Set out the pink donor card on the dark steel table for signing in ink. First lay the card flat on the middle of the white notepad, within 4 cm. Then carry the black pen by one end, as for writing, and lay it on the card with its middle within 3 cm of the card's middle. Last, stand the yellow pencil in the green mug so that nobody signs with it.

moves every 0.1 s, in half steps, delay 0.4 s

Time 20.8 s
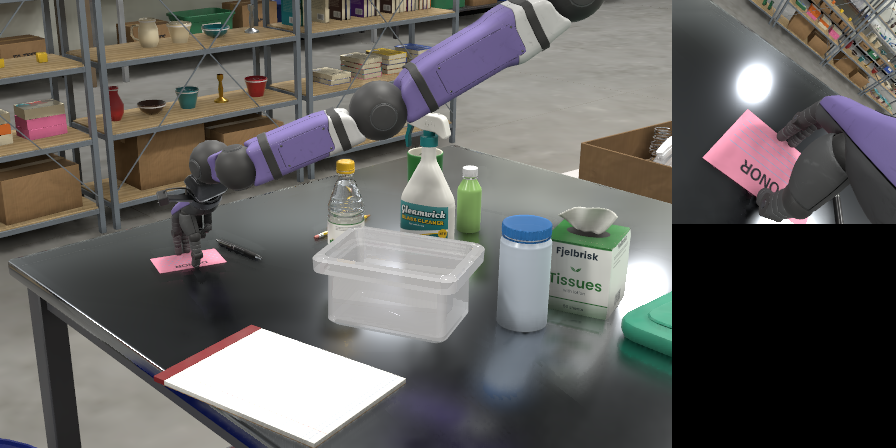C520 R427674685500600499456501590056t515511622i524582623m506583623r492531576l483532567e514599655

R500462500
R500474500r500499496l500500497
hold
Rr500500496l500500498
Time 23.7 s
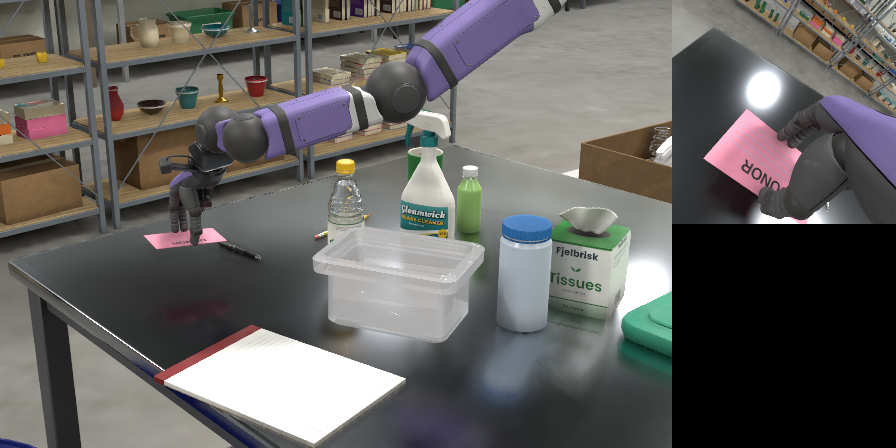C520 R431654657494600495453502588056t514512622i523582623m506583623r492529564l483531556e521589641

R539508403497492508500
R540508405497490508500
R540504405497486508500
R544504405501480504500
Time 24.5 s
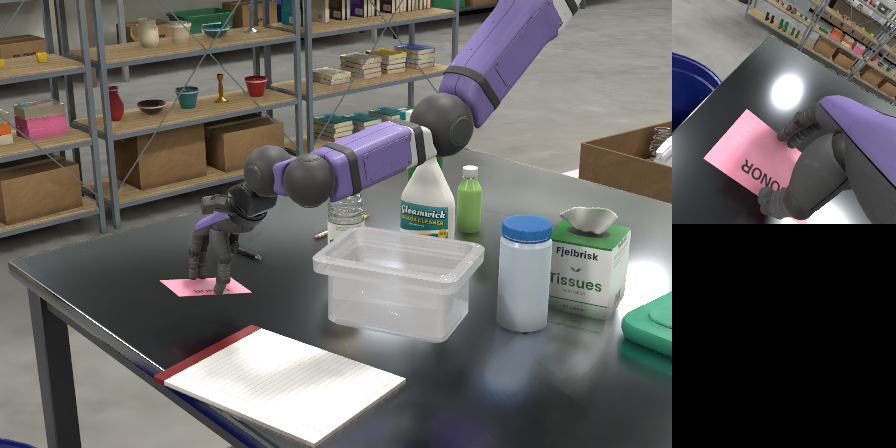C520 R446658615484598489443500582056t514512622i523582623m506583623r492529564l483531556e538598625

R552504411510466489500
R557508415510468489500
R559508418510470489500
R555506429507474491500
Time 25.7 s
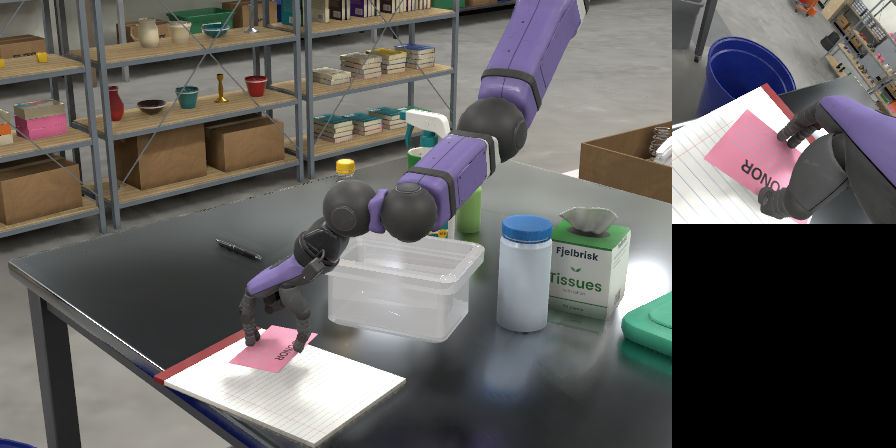C520 R473661569501600500408501540056t514512622i523582623m506583623r492529564l483531556e553595607

R513544496
R510542498
R506532499
R502520498
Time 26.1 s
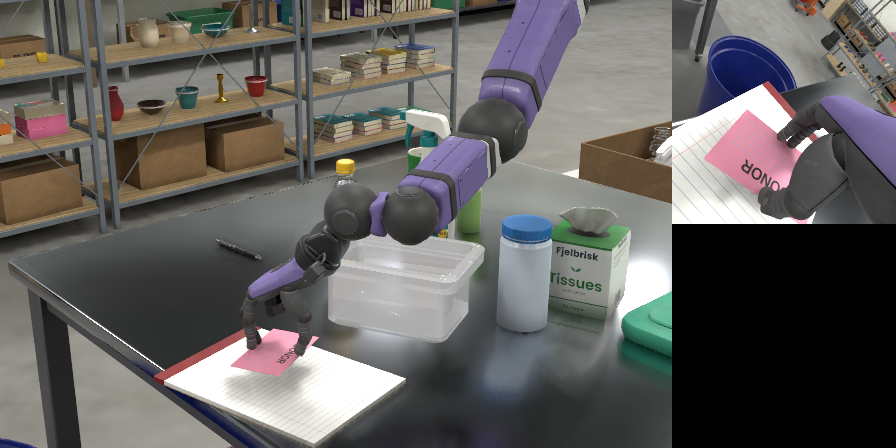C520 R474663569501600500408501540056t514512622i523582623m506583623r492529564l483531556e553596607

R498510500
hold
R500500500
hold
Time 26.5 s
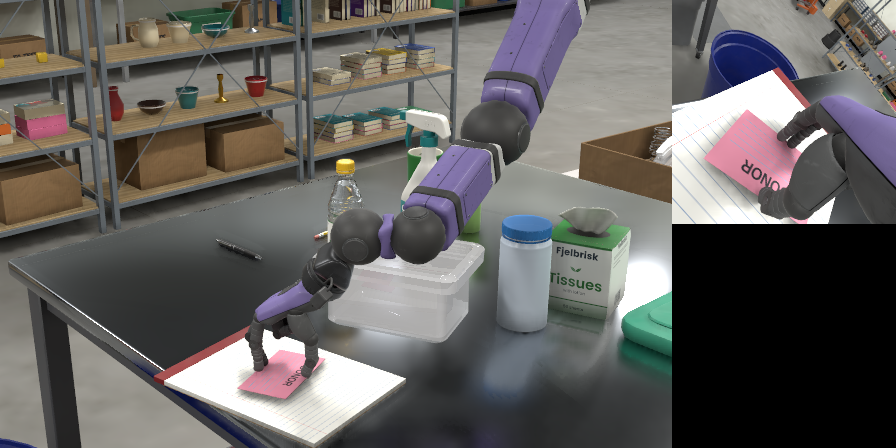C520 R476671569501600500408501540056t514512622i523582623m506583623r492529564l483531556e554597607

hold
hold
Rt501509499i500495500m500497499r499500500l500500502
Rt501501500i500502500m500502500r499500503
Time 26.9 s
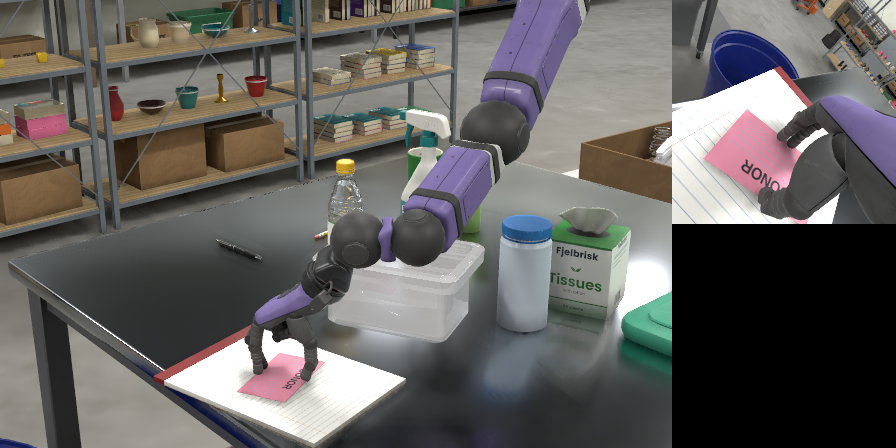C520 R476672568501600500408501540056t514512622i523582623m506583623r492529564l483531556e554596607

Rt501492500i500509500m500509500r499501511l500500508
Rt501489500i500510499m500510500r500501508l500501509
Ri500509499m500510500
Rm500504500r500501503
Rr500501503l500501502
Rr500501503l500501502
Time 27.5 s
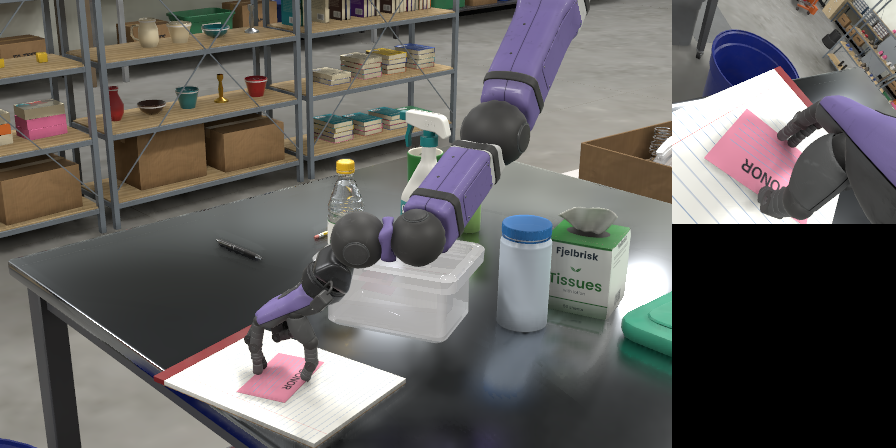C520 R476672568501600500408501540060t515511622i524585623m506586623r492529569l483530559e554597607

R500492500r500501503l500501505
R500476500
R500458500
R498444500
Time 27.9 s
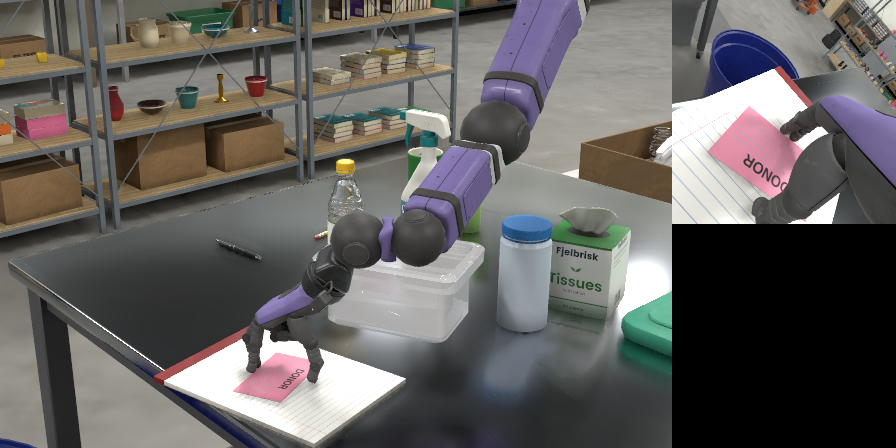C520 R476672568501600500408501540078t515501622i524594622m506595623r492531575l482532566e554597607

R500452500
R500474500
hold
hold
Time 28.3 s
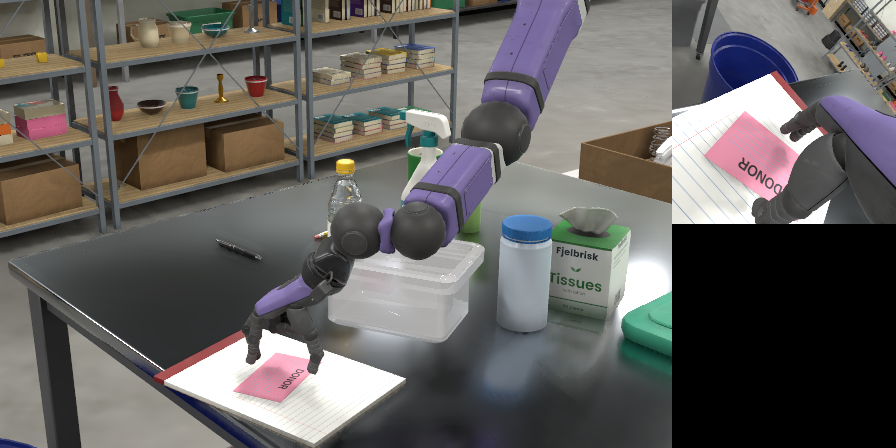C520 R476667569501600500408501540079t515501622i524594622m506595623r492532579l482532570e555597607

hold
Rm500499500
Rt500498500i498503499m499487499
Rt500494500i495506498m498466491
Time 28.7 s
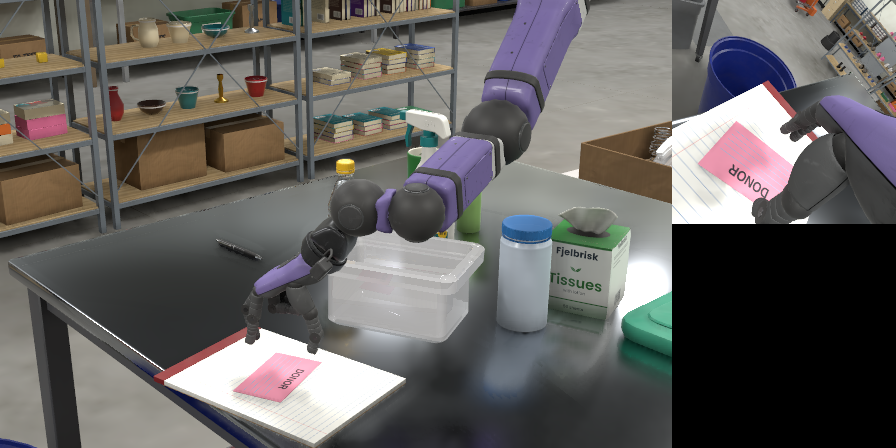C520 R476661569501600500408501540079t515501622i524594622m506595623r492532579l482532570e554596607

Rt500491500i494508497m499455480
Rt500491500i495507498m501459471
Ri497504498m501478479
Rm501491488
Rm501495492
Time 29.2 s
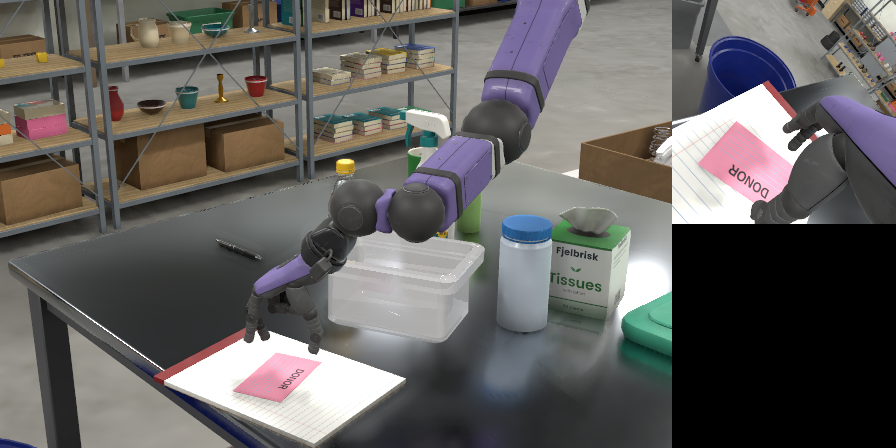C520 R476661569501600500408501540072t515497622i520598621m505570618r492532579l482532570e554596606

Rm501497493
R490500513497506504500t500509500i499493502m500498495
R473500534493516509500t500513500i499489503
R455500558489528517500
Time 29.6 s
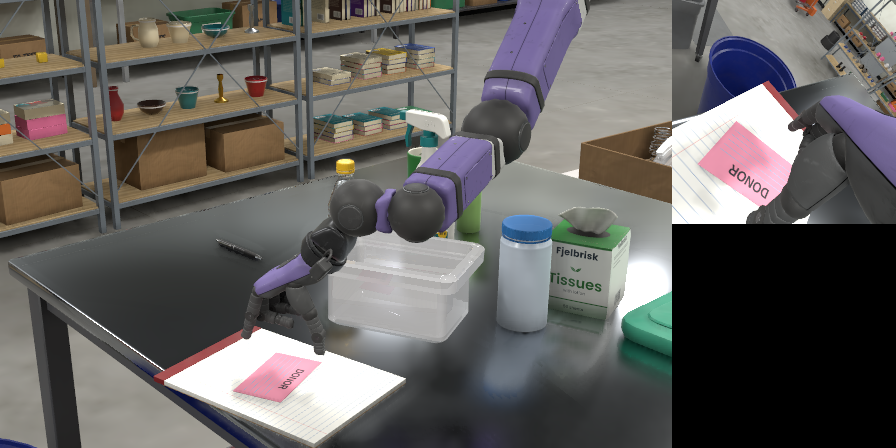C520 R476661568501600500408501540067t515490622i516603619m506539593r492532579l482532570e554596606

R446498575487536522500t500508498i500492500
R443494585484540524500t500509491i500489490
R446494589484540524500t500510487i501487484
R448490589484540526500t501511487i502489486
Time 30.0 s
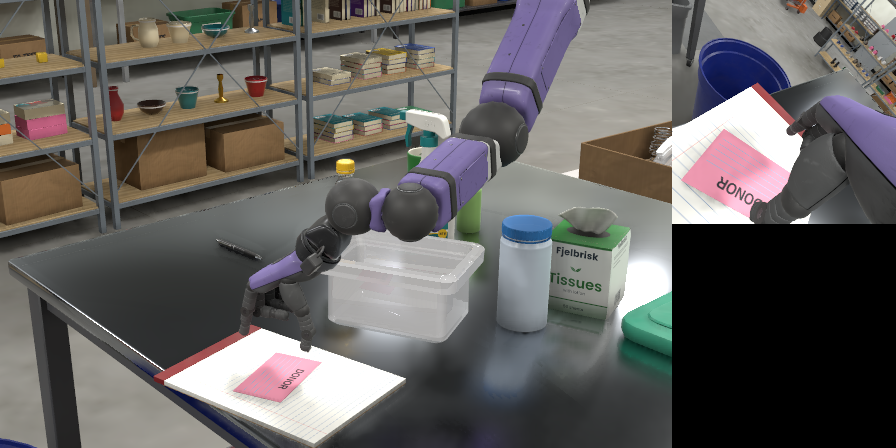C520 R472661573496600496412499547051t515500622i515595621m506536587r492532579l482532570e554597608

R454488592484540528500t501512490i501490492
R458486593484540528500t501512494i501490498
R464484592483538530500t500505498i500499499r500500499
R468482592485538530500t500509497i501492497m500499497r500499496l500500498
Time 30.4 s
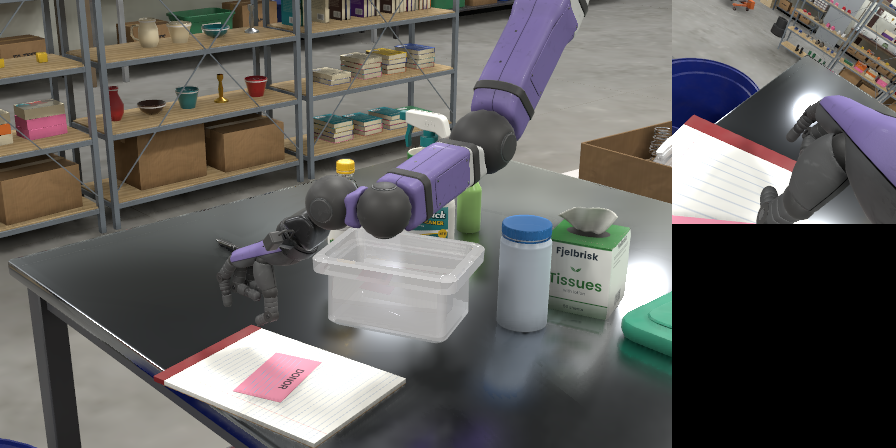C520 R459659591477597489430491571032t516512612i516581610m506536587r492532579l482532570e551602616

R472482593485538530500t501503499i501496499m500501500r500500499l500500501
R472476591483538530500m500500501l500500501
R478476594483538530500t500501499i500497499m500500501r499500500l500500501
R475484597486536524500t500509497i501490496m500498496r500499496l501499497
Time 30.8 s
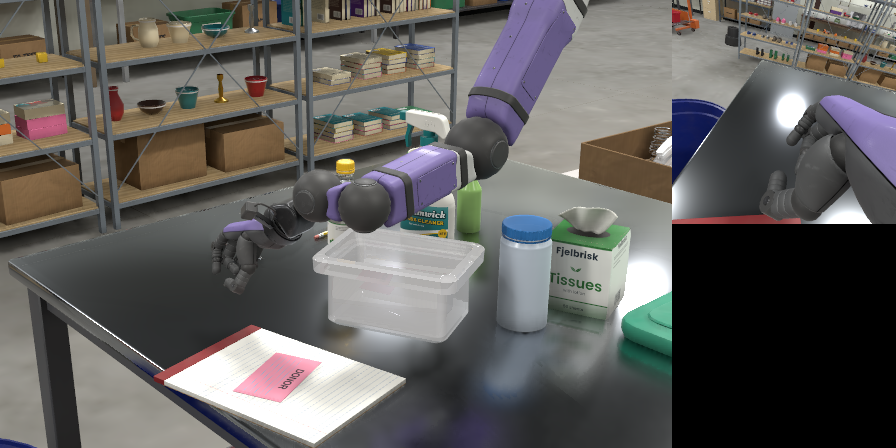C520 R450656611453588487456489589016t517523605i517573605m506536587r492532579l482532570e550607625

R473498603488534510500t499500500i500499500m500501500r500500499l500500501
R476518608493530491500t500497501i499504502m500501502r500500501
R484536609496524475500
R498546611497520465500
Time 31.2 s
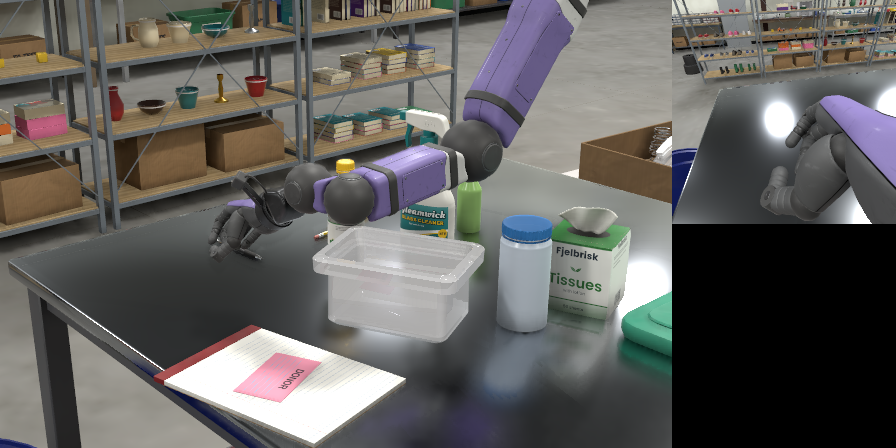C520 R444650631433574494485494599008t517528603i518567604m506536586r491532578l482532570e549610631

R510546613497518465500
R520542610497516467500
R528540611496516469500
R529534601496518475500
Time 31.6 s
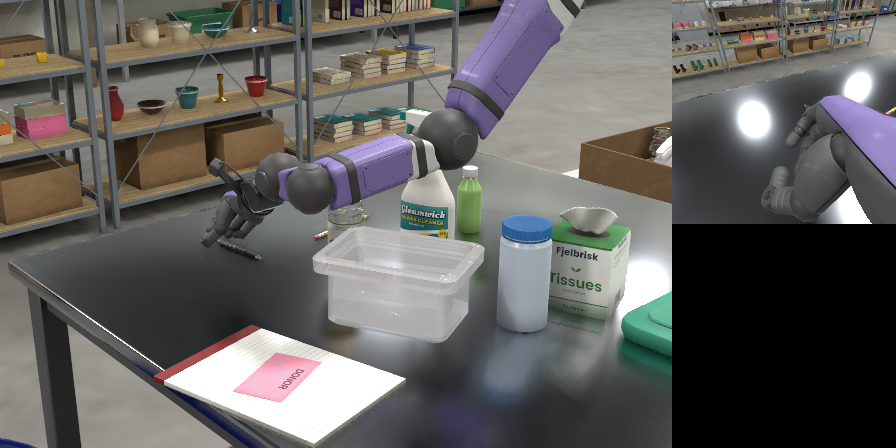C520 R440656655440580504505499600010t517527603i518568605m506536587r491531579l482532570e540607637

R530528585495516481500
R524518558496510487500
R512508526
R503502505500502498500
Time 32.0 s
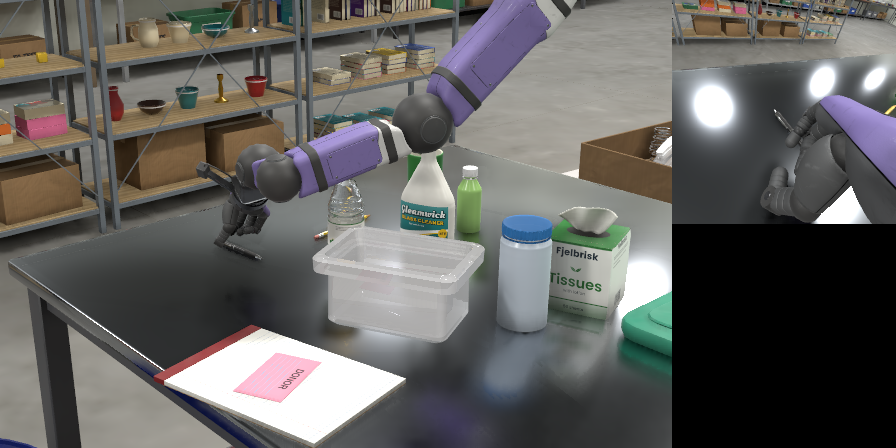C520 R445665679460592508517499598011t517527603i517568605m506536587r491531579l482532571e531602646

hold
hold
R510508498499500496500
R520518499498500490500
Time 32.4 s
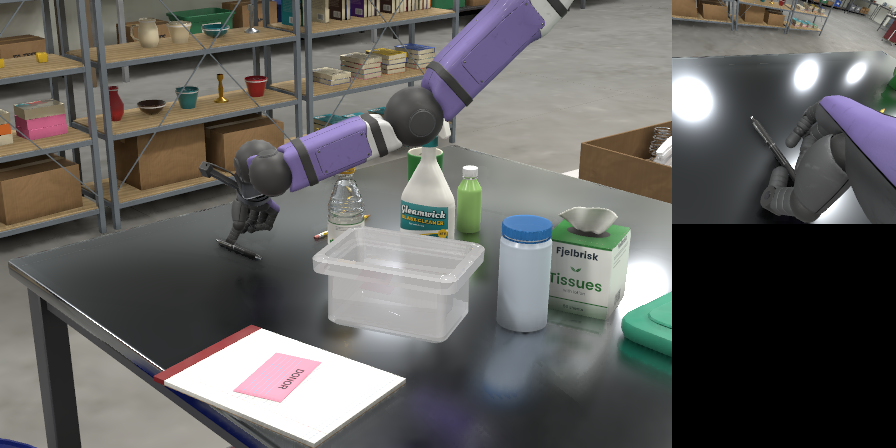C520 R449668689468594508524500597011t517527603i517568605m506536587r491531579l482532571e528601652

R529528498496500485500
R531532498496502485500
R525534498496502487500
R515532496498500490500
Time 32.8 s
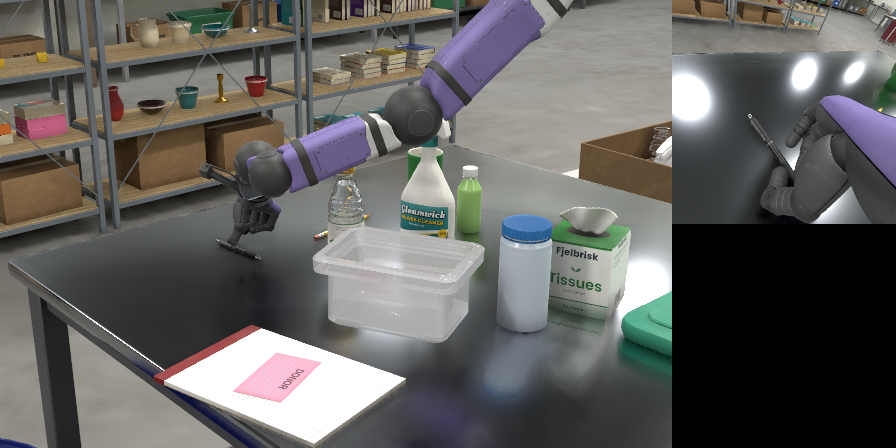C520 R451670689470595507524500597011t517527603i517568605m506536587r491531579l482532571e527600651

R507522497
R502516498
hold
hold
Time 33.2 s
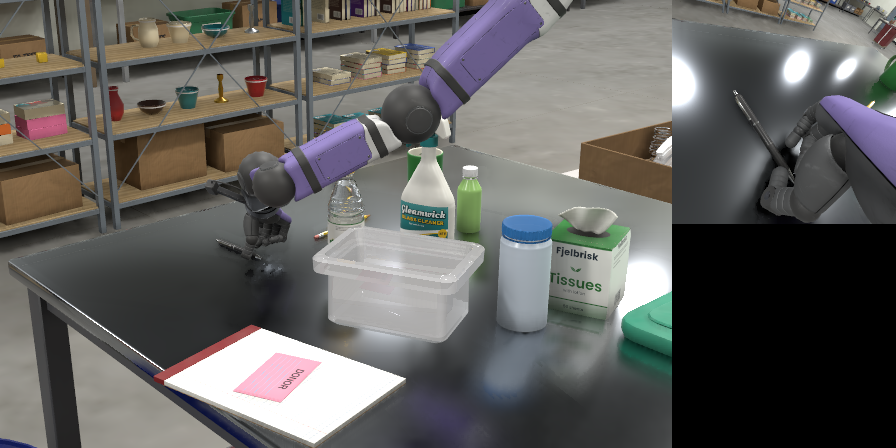C520 R457677688480598505525500597011t517527603i517568605m506536587r491531579l482532571e527600652

hold
R500504502t500504501i500497501
R497504504
Ri500496501
Rt501503500i501496500
Ri501496500
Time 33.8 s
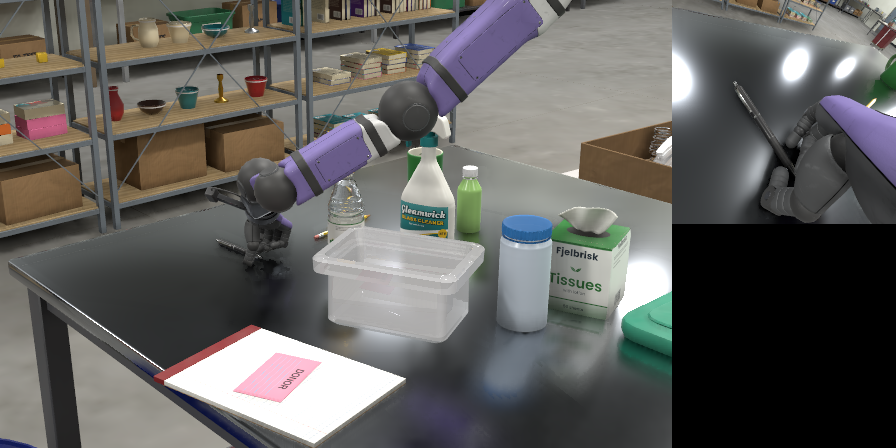C520 R457679688481598505525500597010t517527603i518568604m506536587r491531579l482532571e525598651

Rt500502501i500496500
Rt500503501i500496500
Rt500503501i501496500
Rt500504501i501495499
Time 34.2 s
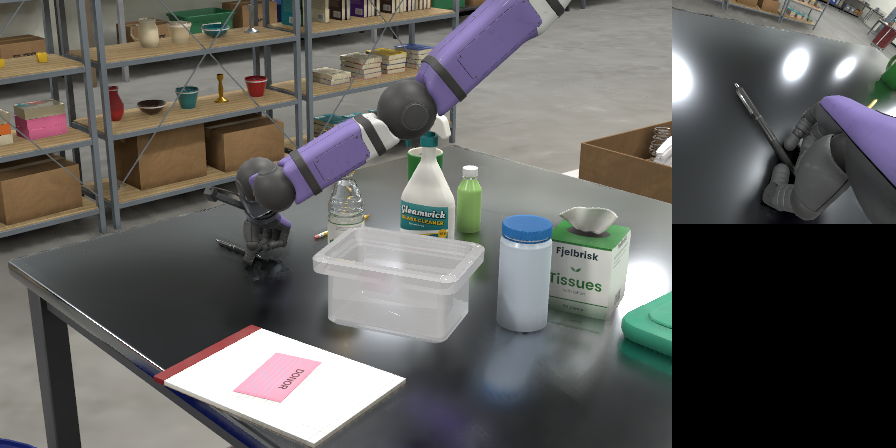C520 R457679689481598505525500597004t517531604i518563604m506536587r491531579l482532571e525598652

Rt500504500i501495498
Rt500500499i500499499r500500499
Rt500501499i500498498m500499496r500499496l501500497
Rm500498496l502499496
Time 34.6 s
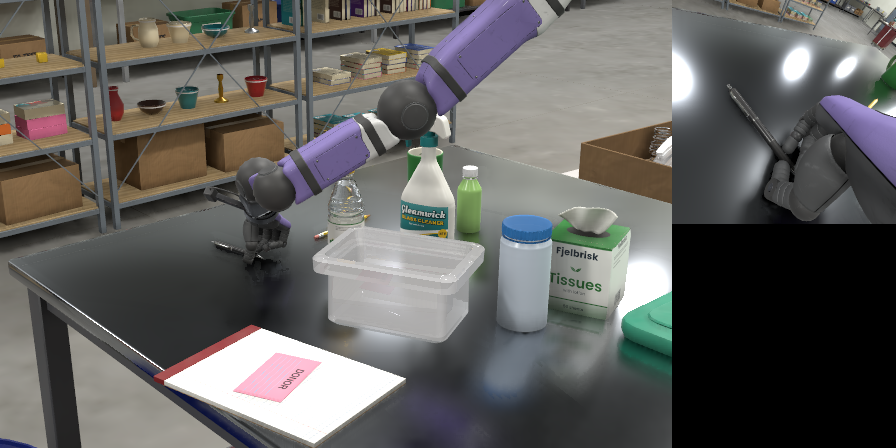C520 R457679688481598505525500597000t518534604i519558604m506536587r491531579l482532571e525598652

Rt500503500i500497499m500498496r500499496
Rm500498496r500499496l501499496
R502500500m500498496r500499496l501500497
R502496500i501497498m500499496r500499496l501500497
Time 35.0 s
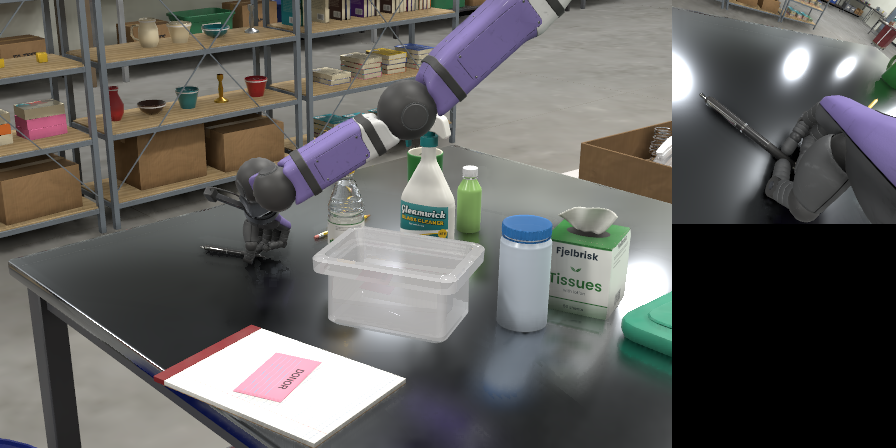C520 R457679689481598505525500597000t518535603i519556603m506536586r491531578l482532570e525598652

R500492500i501496498m500499496r500499496l501500498
R496484501502500502500t500500499i501497498m500500497
R492476501501500506500m500500499r500500497
R482468501502500512500i500498499r500500498l500501501
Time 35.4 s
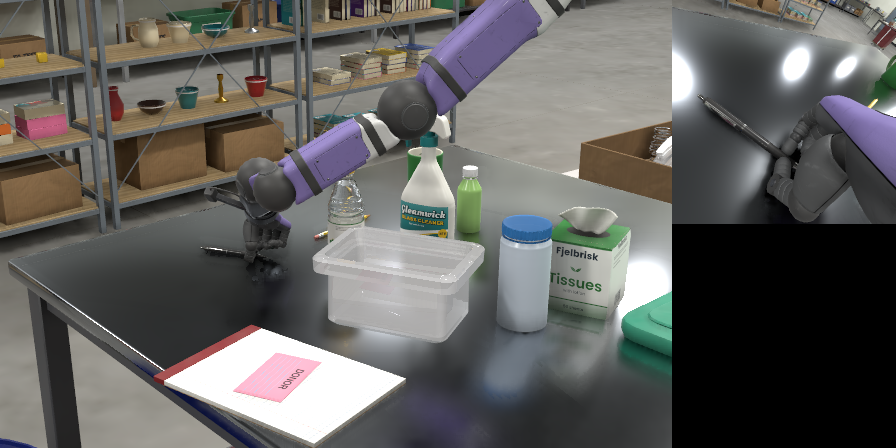C520 R457679689481598505525500597000t518537603i519556604m506533581r492530573l483531564e525598652

R471464502504500517500t500502499i500497499r500500499
R476476500504500513500
R490492501
hold
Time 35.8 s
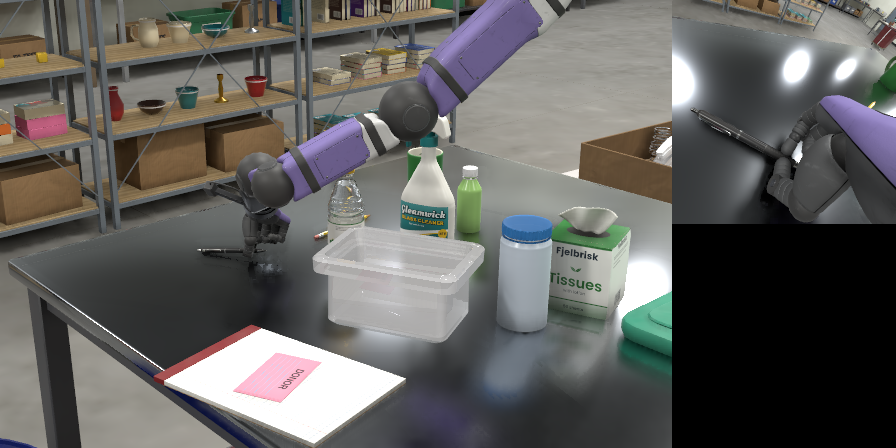C520 R456676689479598505525500597000t518537603i520555603m506533577r492529570l483530562e526599652

hold
R495498479501500506500
R489494452504498515500
R483490421505494523500
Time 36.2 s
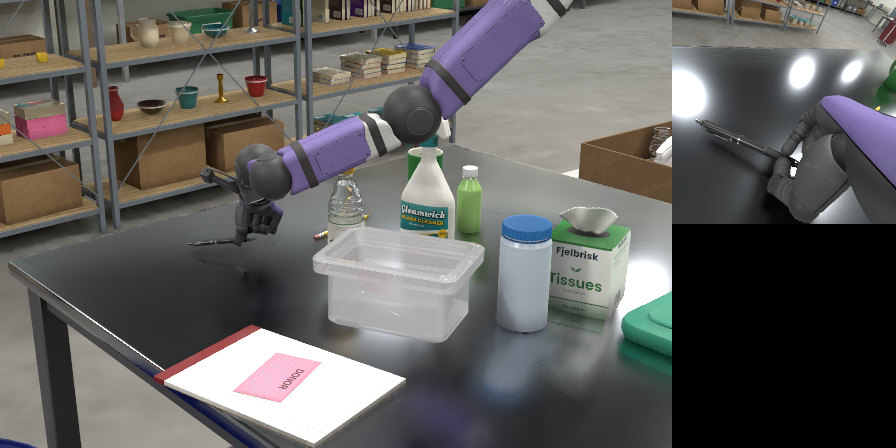C520 R452671689472596507525500597000t518537604i519555603m506533577r492529570l482531562e527600652

R482486404504492529500
R483480394501492533500
R486476393499492532500
R489474393497490532500
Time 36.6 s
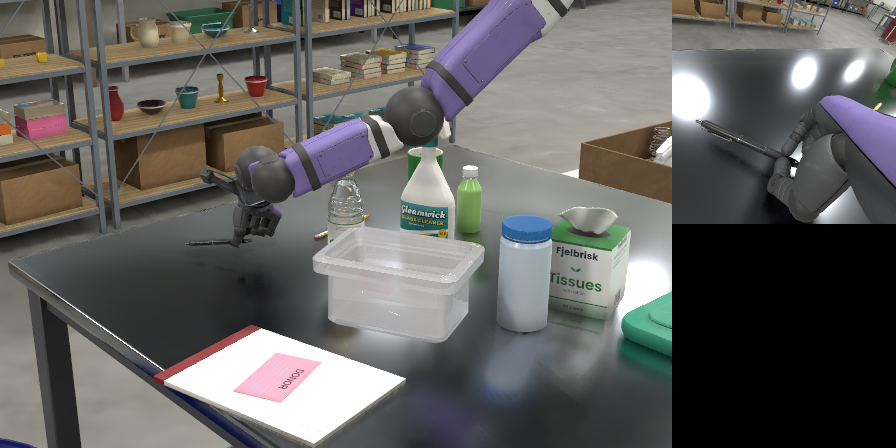C520 R450670684467594508524500597000t518538604i519555604m506533577r492529570l482531562e528601649

R491472396493490531500
R495468398492488527500t500502498l501500501
R495464398493484521500
R499466397494478513500
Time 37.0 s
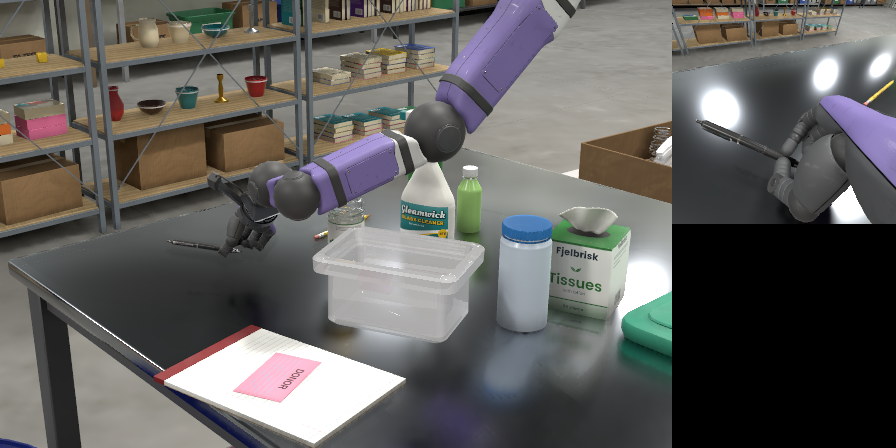C520 R446665663446584507518503598000t518538604i519555604m506533577r492529570l482531562e536605640

R503470399495474505500r500500498l501500500
R508480406499470496500
R515490415504466488500m500500499
R519498424508464487500t500502498
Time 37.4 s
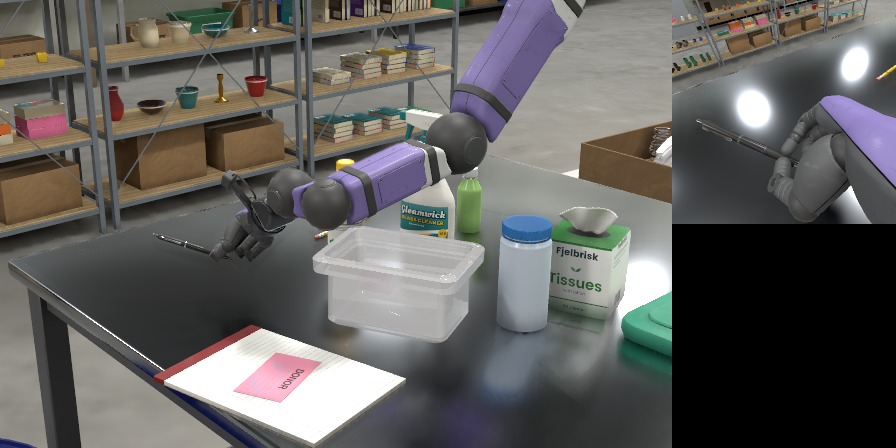C520 R444658640430572498508510599000t518538604i519555604m506533577r492529570l483531562e544608633

R522504431510464485500
R528508435510466485500r500500498
R530508436510466485500
R536512437512466486500
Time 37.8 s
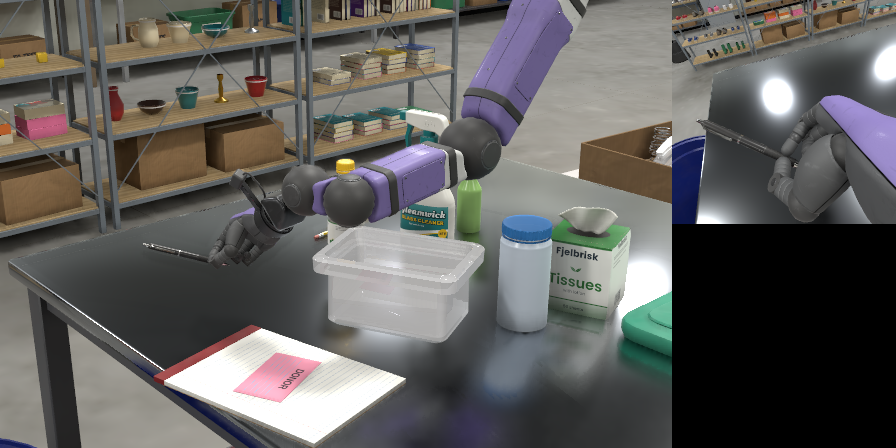C520 R445654619434573482486511598000t518538604i519555604m506533577r492529570l483531562e549609629

R538512437512466488500
R543514440512464488500
R545514444514464488500
R549514445514466490500
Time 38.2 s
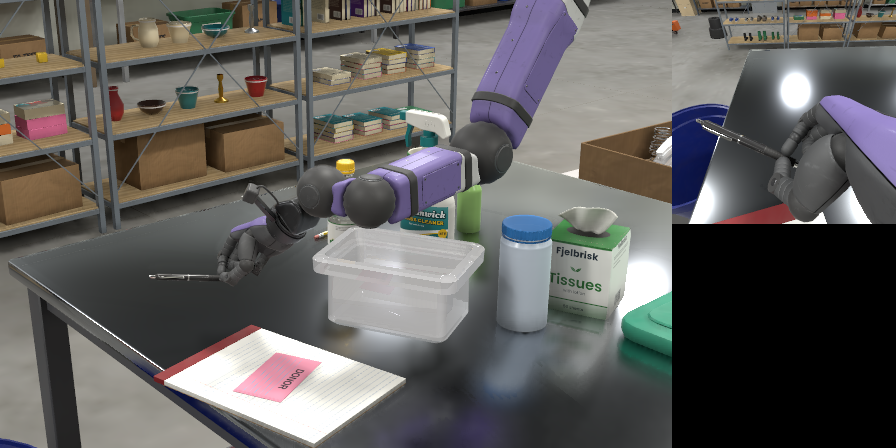C520 R452655604448581473463507592000t518538604i519555604m506533576r492529569l483531562e553610627

R551516443513466492500
R555518445513466492500
R552516449511466492500
R545512458509472493500
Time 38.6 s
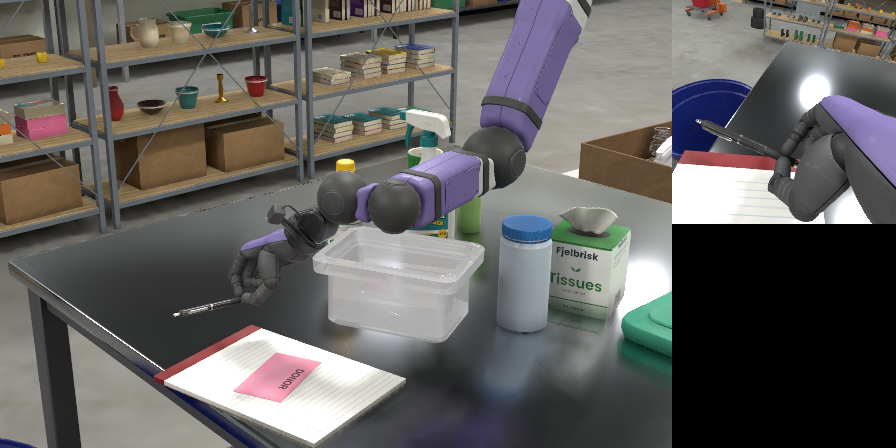C520 R460658593462587470443504582000t518538604i519555604m506533576r492529569l483531562e557611625

R535510471507480495500
R518506485505488497500
hold
hold
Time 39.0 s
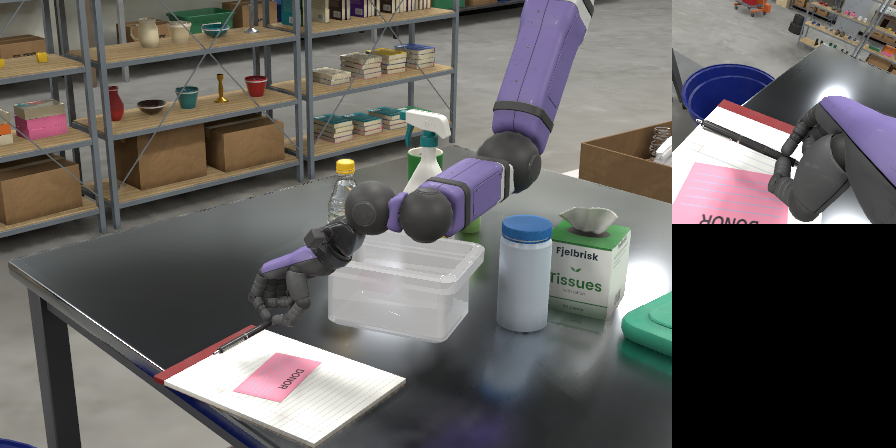C520 R473662579477593471422500563000t518538604i519555604m506533576r492529569l483531562e563613624

hold
R503514505
R507528507502500498500
R507536509507500497500
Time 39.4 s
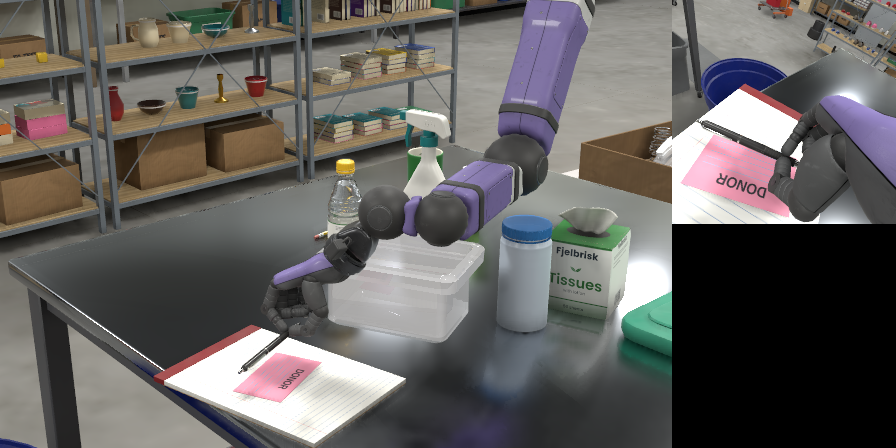C520 R478664575482595473416500554000t518538604i519555604m506533576r492529569l483531562e565614624

R503536505507502495500
R502534502509500495500
R500528500507500495500
R500522498505500497500
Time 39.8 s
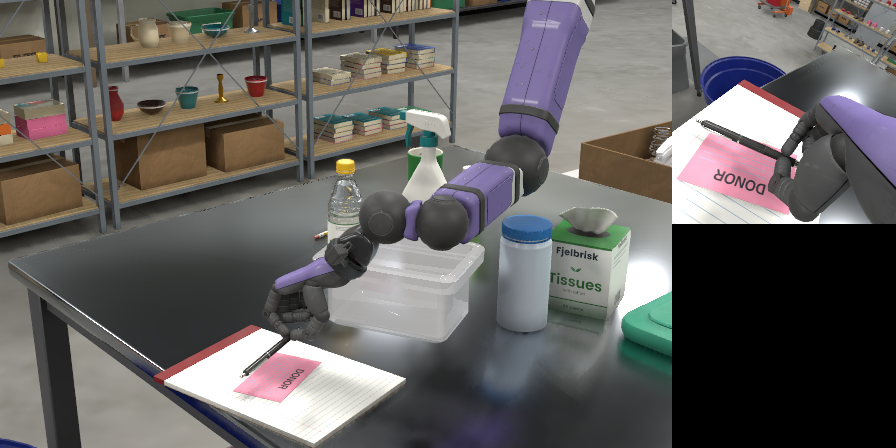C520 R479667577483595474416500554000t518538604i519555604m506533576r492529569l483531562e566615625

R500516500
hold
hold
R500500500m500500501r499500499
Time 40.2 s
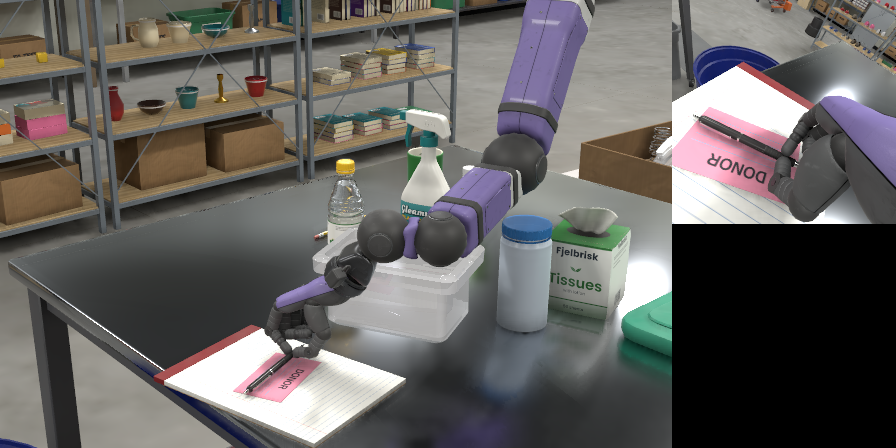C520 R479674577486597479416500555000t518538604i519555604m506533576r492529569l483531562e565613623

Rr499500500l500500501
Rt500501499i500498499
Ri500499500r500500499
R500498500t500499500i500501500m500500499r501500499l501500500
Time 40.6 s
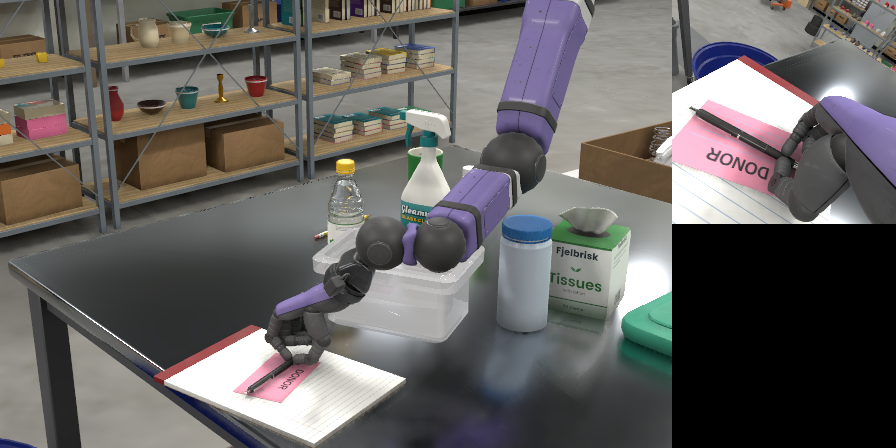C520 R479676577487597480416500555000t518538604i519555604m506533576r492529569l483531562e564613623

Rt500497501i500502500
Rt500496501i500503501
Rt500495501i499504501
Rt500492500i498510501m500501503r499500503l500500502
Rt500495500r499501506
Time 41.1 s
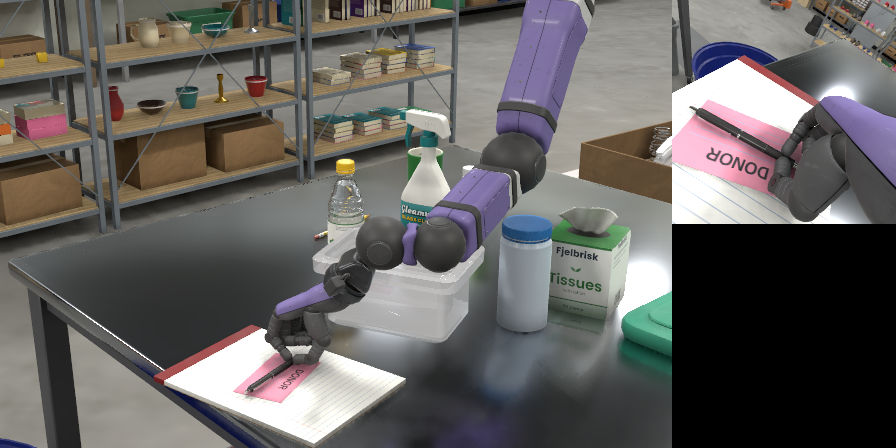C520 R479676577487597480416500555000t518538604i519556604m507533577r492529570l482531562e564613623

Rm500501503r499502506l500500502
Rt500500499m500501503r499502505l500502507
Rm500501503
Rm500501503l499501505
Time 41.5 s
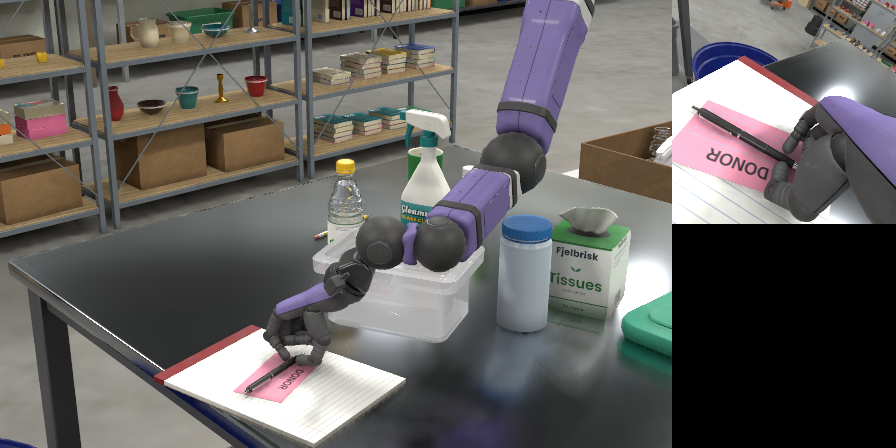C520 R479676577487597480416500555001t518531605i518561605m507533577r492529570l483531562e564613623

Rm500501503
Rm500501503
Rm500501503
Rm500501503
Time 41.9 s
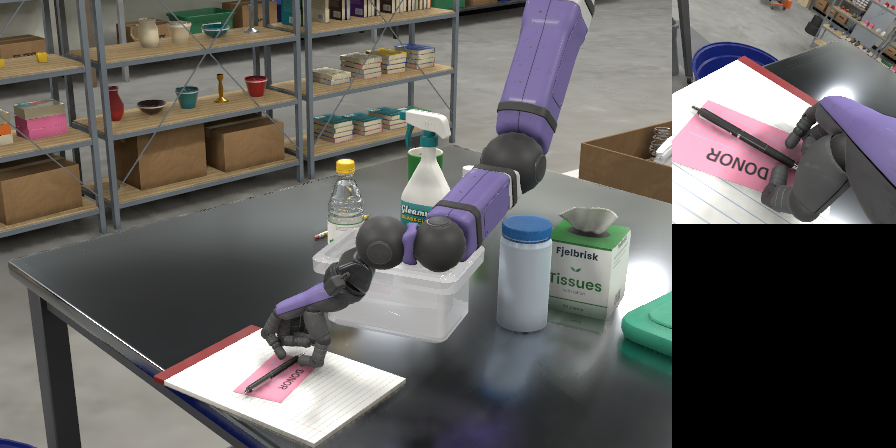C520 R479676577487597480416500555007t518529604i518567605m507534581r491531577l483532568e564613623

R500498500
R500488500
R500472500
R500450500
R500440500
R500460500
